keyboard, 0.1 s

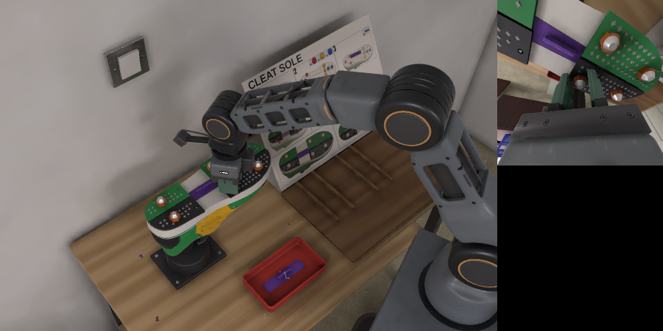R -46 891 703, 0 100 0, 17 0 99, 27. Camera 1118, -1 77 64, 100 1 0

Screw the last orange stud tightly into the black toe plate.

> q12
